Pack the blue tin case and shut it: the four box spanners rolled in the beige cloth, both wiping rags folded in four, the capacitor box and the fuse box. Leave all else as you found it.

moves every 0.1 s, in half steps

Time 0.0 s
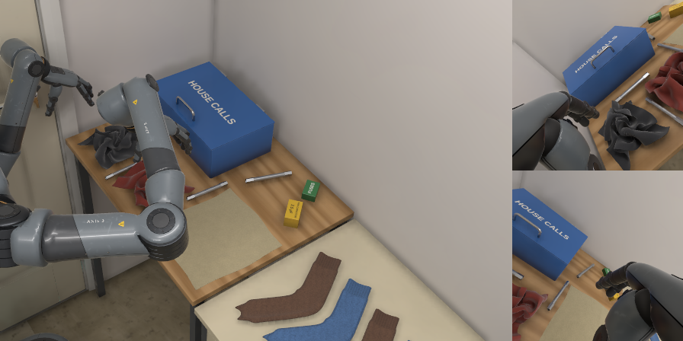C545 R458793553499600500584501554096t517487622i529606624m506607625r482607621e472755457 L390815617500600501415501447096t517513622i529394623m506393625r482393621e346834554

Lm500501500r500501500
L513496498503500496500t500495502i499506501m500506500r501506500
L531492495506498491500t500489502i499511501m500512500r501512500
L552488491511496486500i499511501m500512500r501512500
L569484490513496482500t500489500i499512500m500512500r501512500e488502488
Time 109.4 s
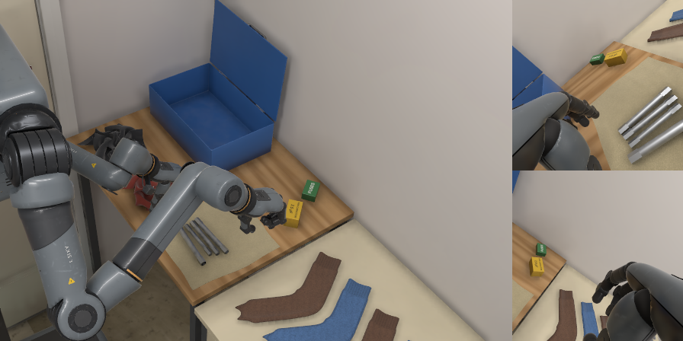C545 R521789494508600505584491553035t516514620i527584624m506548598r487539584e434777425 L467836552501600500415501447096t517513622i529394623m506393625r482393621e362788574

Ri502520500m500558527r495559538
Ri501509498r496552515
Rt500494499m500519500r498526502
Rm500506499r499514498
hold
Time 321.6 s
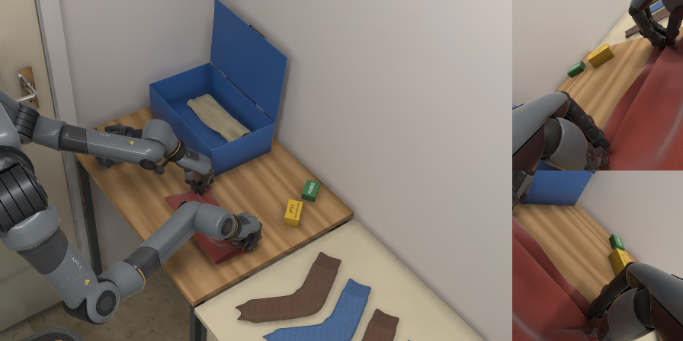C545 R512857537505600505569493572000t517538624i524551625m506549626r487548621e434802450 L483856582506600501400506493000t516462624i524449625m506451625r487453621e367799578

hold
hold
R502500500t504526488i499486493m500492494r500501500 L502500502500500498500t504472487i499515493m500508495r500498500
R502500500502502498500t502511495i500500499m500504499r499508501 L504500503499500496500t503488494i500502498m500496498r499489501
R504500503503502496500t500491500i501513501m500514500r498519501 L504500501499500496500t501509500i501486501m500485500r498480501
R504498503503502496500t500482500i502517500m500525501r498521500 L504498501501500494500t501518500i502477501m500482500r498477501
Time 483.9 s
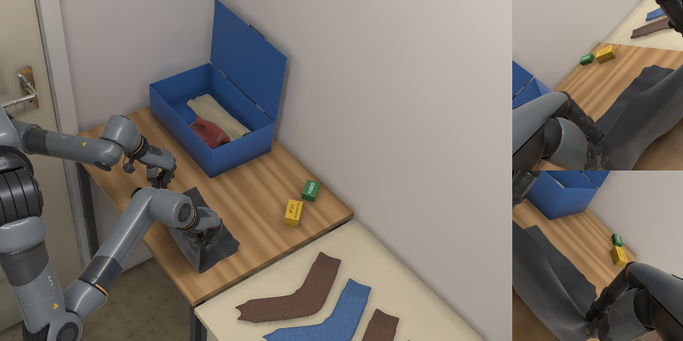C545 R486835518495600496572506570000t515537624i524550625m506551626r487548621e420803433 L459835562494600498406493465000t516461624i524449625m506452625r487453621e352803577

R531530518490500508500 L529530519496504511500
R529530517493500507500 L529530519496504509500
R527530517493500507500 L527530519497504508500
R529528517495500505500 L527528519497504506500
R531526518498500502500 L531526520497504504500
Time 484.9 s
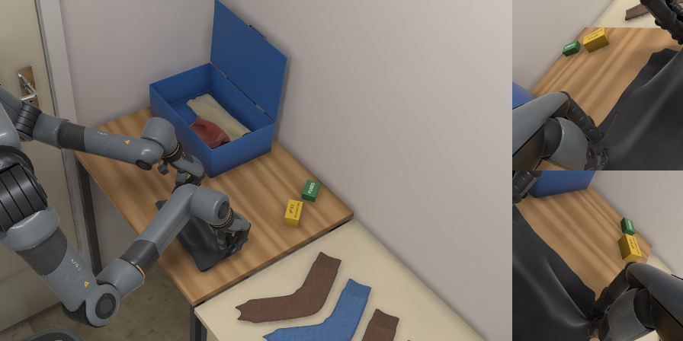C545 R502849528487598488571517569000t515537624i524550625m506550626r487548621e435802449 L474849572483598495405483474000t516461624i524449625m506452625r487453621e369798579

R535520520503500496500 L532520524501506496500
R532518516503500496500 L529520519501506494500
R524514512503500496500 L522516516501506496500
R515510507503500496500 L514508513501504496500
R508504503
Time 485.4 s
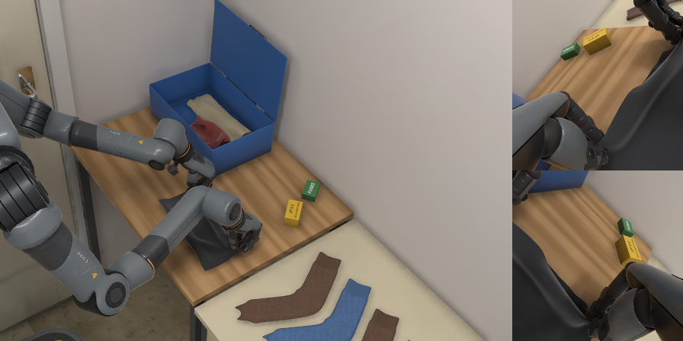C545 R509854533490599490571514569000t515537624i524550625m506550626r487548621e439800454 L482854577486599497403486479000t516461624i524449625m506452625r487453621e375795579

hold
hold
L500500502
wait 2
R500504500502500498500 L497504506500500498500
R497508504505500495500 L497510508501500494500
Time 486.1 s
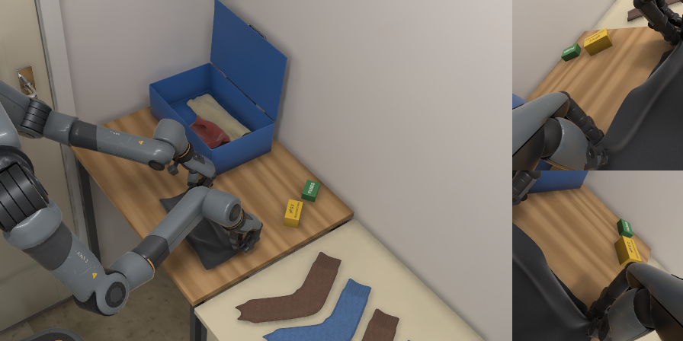C545 R510854534490599491571513569000t515537624i524550625m506550626r487548621e439800454 L482854577487599497403487479000t516461624i524449625m506452625r487453621e375795579

R497512508505500493500 L496512509504500491500
R497512508505500493500 L496510511504500491500
L497506508
hold
R502502498
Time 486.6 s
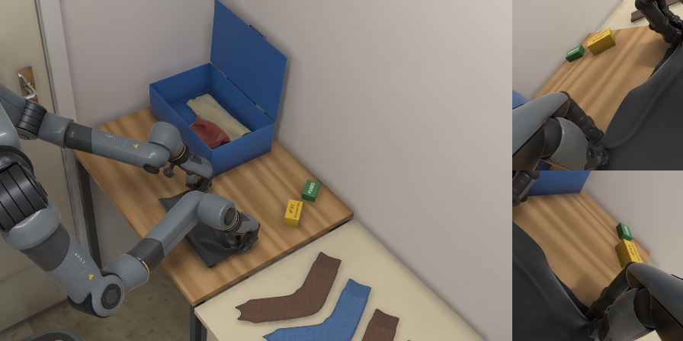C545 R509856535495600495572507569000t515537624i524550625m506550626r487548621e436801454 L482856579493600499403493479000t516461624i524449625m506452625r487453621e372797579

hold
hold
R502500500505498495500t506530487i499483492m500489494 L502500502501500494500t504471486i499518492m500508495r500499501
R504498501508498491500t504517493i500497499m500499497r499508501 L504500503502500488500t503484493i500506497m500499498r499492501
R504498501508500491500t502496498i501513501m500511500r498520502 L504500503502500488500t501505499i501489500m500485500r498480502
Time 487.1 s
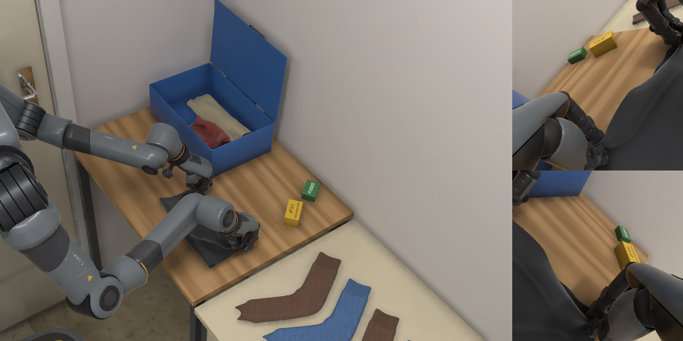C545 R510856536498600498571503570000t515537624i524551625m506551626r487549621e435802453 L482856579497600499402497479000t516461624i524449625m506451625r487451621e370797579

R504498503510500492500t502484500i502520500m500519499r498520500 L504498503502500488500t501517500i502481501m500480501r498480500
R503498505510500490500t502481500i502519499r499513499 L506498503502500486500t500521500i502481500m500483500r499487500
R503498505510500490500t500485501i501514499m500512499r499507499 L506498503504500487500t500516500i501485499m500487499r499492499
R503498505510500492500t500495500i501505500r500505500 L506498501504500487500t500506500i501494499m500494499r500495499
R504498503510500492500i500501500 L506498501502500486500
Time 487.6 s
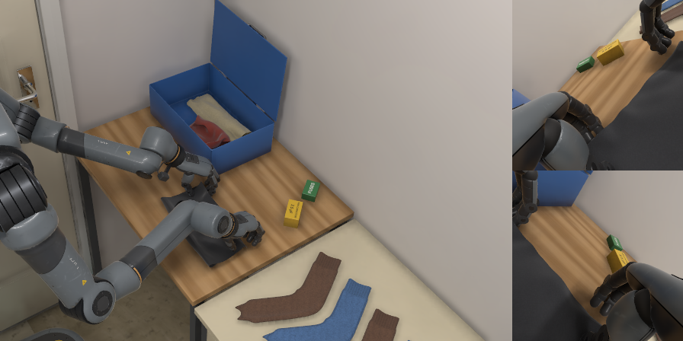C545 R511856537506600507571491569035t517521624i526572625m506571624r485570621e432803451 L484856580509600502403509479035t517479623i526428624m506428624r485430621e367799578

R503498505508500491500m500501500r500502500 L506498501502500488500t500499500r500498500
R501498504508500491500 L504498501502500488500i500501500
R500500502505500495500
R500500500
hold
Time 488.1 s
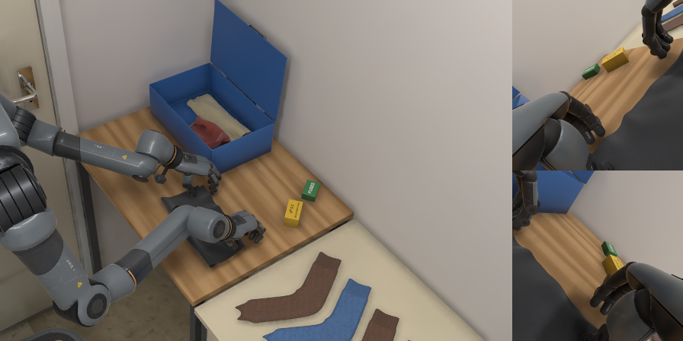C545 R512855538512599512571483569034t517521624i526572625m506572624r485572621e430804450 L485855580517599503404517479034t517479623i526428625m506428624r485428621e365800577

hold
R500492500 L500494498
R500484498500498500500 L498484498500502502500
R503478496 L497476495500506502500
R503472496500498500500 L499470494500506502500e498492524
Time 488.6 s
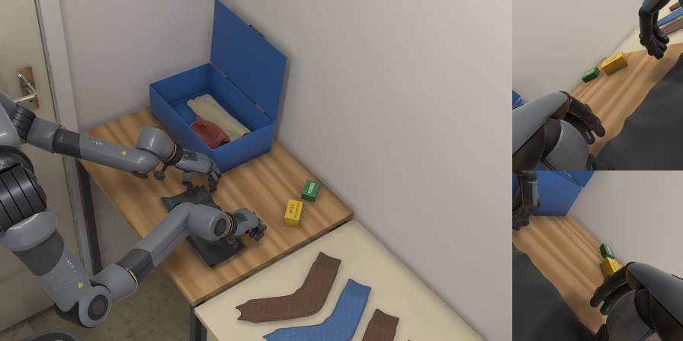C545 R512852537512599512570483569034t517521624i526572625m506572624r485572621e430804449 L485852579516599503403516482034t517479623i526428625m506428624r485428621e364800578

R503468496500496502500 L499468494500506502500e500490522
R503470494498496502500 L499470494499506504500
R503474496 L499474494499506504500
R501482496 L498482498
L498490500
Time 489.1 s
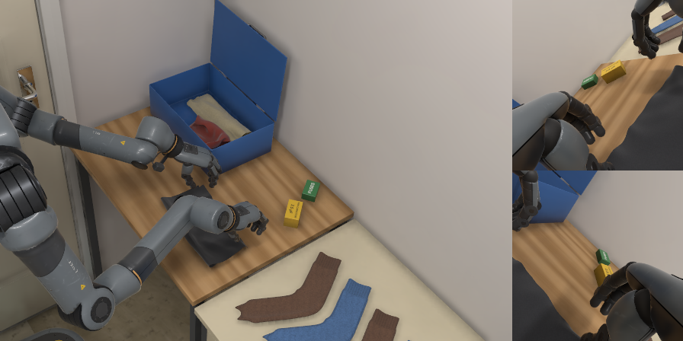C545 R513845536511599511569484571034t517521624i526572625m506572624r485572621e433802447 L485845578514599502402514486034t517478623i526428625m506428624r485428621e364798582

L500496500
hold
hold
R502494498500494502500 L499498494500508500500t500503500i500497500m500497500r500497500
R503488494498488502500 L500494488500518502500t500509500i501491500m500491500r499491500
R508484489496484501500 L499492484499524504500t500514500i501486500m500486500r499488500
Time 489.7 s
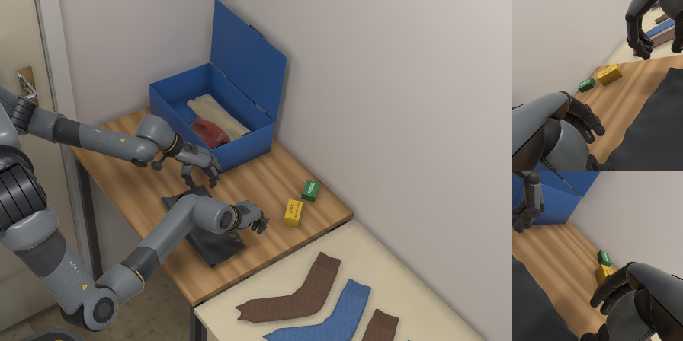C545 R513844536510599511567485573034t517521624i526572625m506572624r485572621e435801445 L485844577514599502401514490037t517480623i526427625m506426624r485426621e365797584

R511482486495482503500 L500492480501530504500t500515500i501485500m500485500r499487500
R511480486495480503500 L500490478501534504500r499490500
R509480485497480504500 L500490478499534504500t500506500
R511478486497480504500 L498490477499532504500
R511480486495480503500 L498490477499532504500
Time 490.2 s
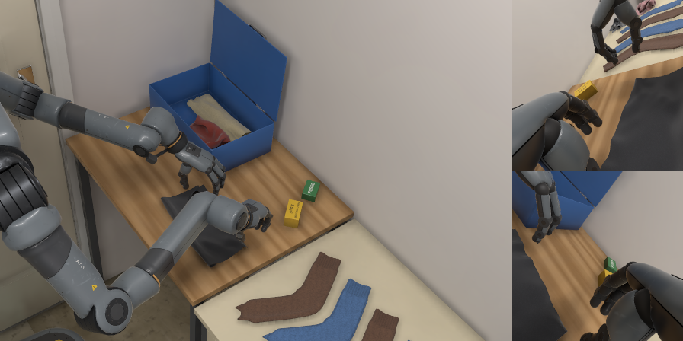C545 R516839532506599509551489585034t517521624i526572625m506572624r485572621e444795439 L484842571509600499403509522070t517496624i527410625m506410624r484410621e368790592

R511480486495480503500 L500488478499534504500
R509484485495480503500 L500490476501534504500
R508486487495480503500 L502494476501532504500
R508486487495480503500 L502500476499532504500
R508488487496480501500 L503506474501532504500
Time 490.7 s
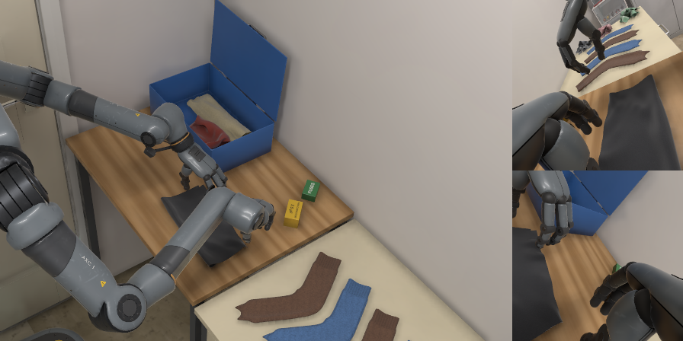C545 R518834528502600505533494594034t517521624i526572625m506572624r485572621e451789437 L484841564505600498414505551070t517497624i527410625m506410624r484410621e375783597

R506490489496480501500 L505510474501532504500
R506492489496480501500 L505512472502534502500
R508492489498480502500 L507510473502534502500
R506492489498480502500 L505512472502532502500
R506492489496480501500 L505512474502532502500
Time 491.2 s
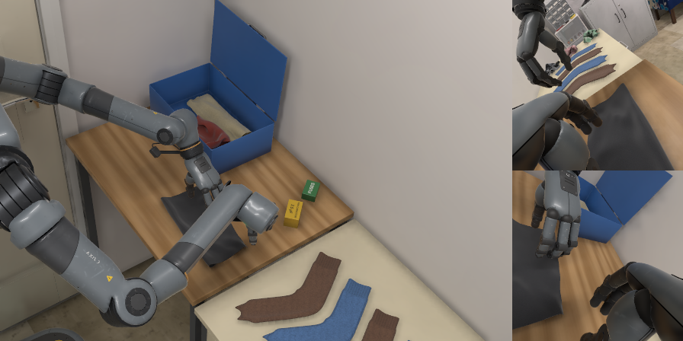C545 R520832525501600502514498599034t517521624i526572625m506572624r485572621e456784437 L485844557501600499434501575070t517497624i527410625m506410624r484410621e385779594

R506494491496484501500 L503510480502526502500
R503494494498488502500 L503506484500518500500
L502502490500510500500
R500498500498498500500
hold
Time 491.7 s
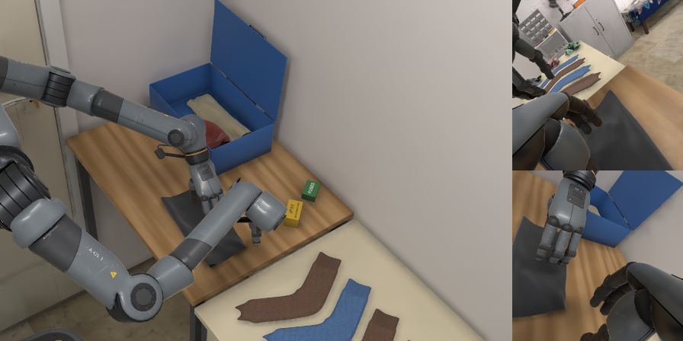C545 R520831524500600500505500600034t517521624i526572625m506572624r485572621e459782438 L486845554500600500447500585070t517497624i527410625m506410624r484410621e390778590

R500500500500500500500 L498500502500500500500
L500502502
L500506500
L502510500
L502514502
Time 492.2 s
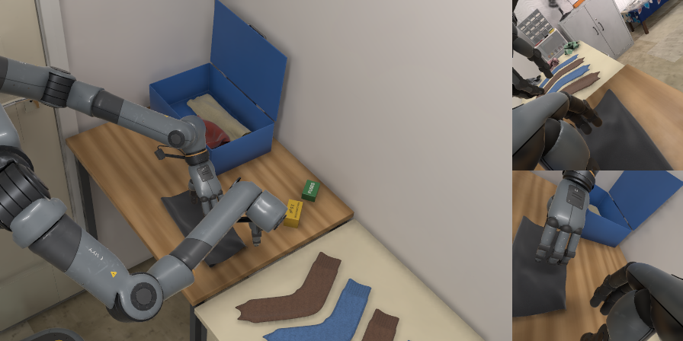C545 R521831524500600500505500600034t517521624i526572625m506572624r485572621e459782438 L486847554500600500447500585070t517497624i527410625m506410624r484410621e390778590

L502518502
L502520502498500500500
L502520500
L502520500
L502520500500500498500
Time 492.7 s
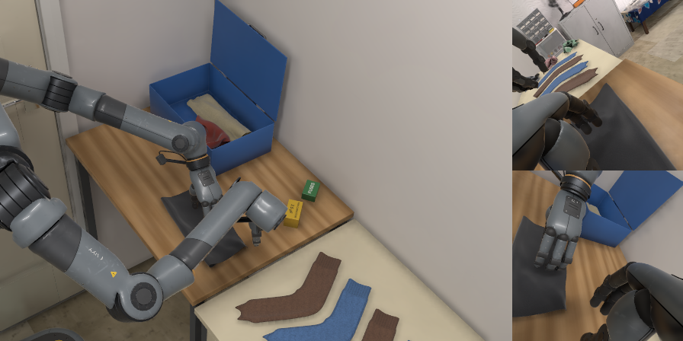C545 R521831524500600500505500600034t517521624i526572625m506572624r485572621e459782438 L487852554500600499447501585070t517497624i527410625m506410624r484410621e392779587

L500520500
L500520502
L500516500
L500512500
L500506500
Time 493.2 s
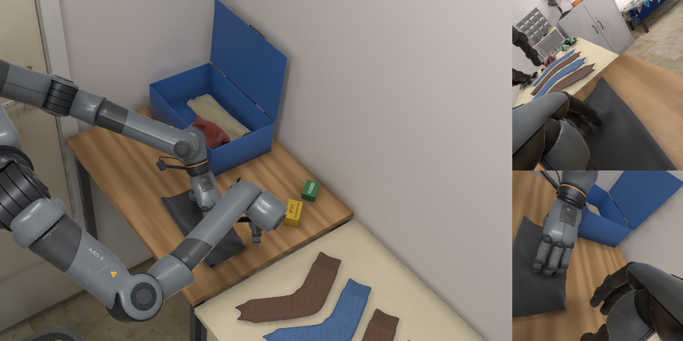C545 R521831524500600500505500600034t517521624i526572625m506572624r485572621e459782438 L487857554501600499447501585070t517497624i527410625m506410624r484410621e392780584

hold
hold
L500500500498500500500
L500502500
L500504500
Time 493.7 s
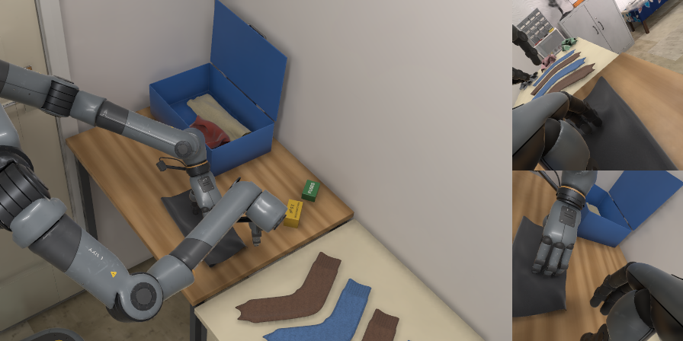C545 R521831524500600500505500600034t517521624i526572625m506572624r485572621e459782438 L487858554501600498447502585070t517497624i527410625m506410624r484410621e393780584

L500504500
hold
Lt500499500
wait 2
Lt500493500i499506500m500506500r500505500
Lt500488500i499511500m500511500r501511500
Lt500491500i499507500m500508500r501507500
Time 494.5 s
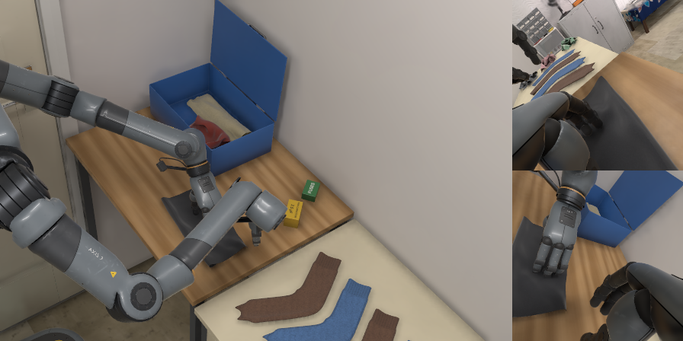C545 R520831524500600500505500600034t517521624i526572625m506572624r485572621e459782438 L487858554501600499447502585062t517494623i527416625m506415624r484415621e393780584

Lt501491500i500503500m500501500r500505500
Lt500499500i500502500m500501500
Lt500496500i500504500m500504500r500504500
Lt500496500
Lt500494500i500503500m500501500r500505500
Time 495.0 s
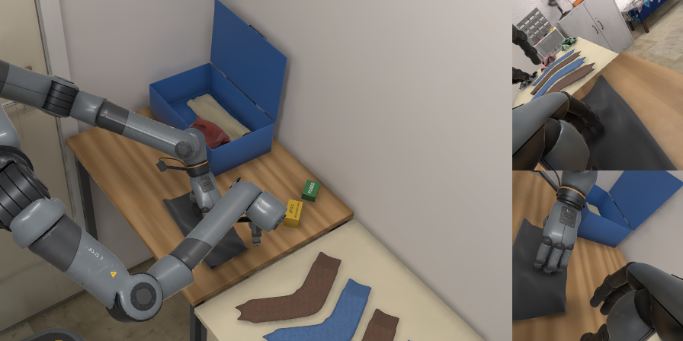C545 R520831524500600500505500600034t517521624i526572625m506572624r485572621e459782438 L487858554501600499447502585049t516488623i526422625m506422624r485422621e393780584

Lt501483498i499508499m500503499r500505500
Lt502475496i499513498m500506499
Lt502481497i499510498r500504500
Lt501492499i500506499m500506500r501506500
Lt500502501i500502500m500505500r501508500
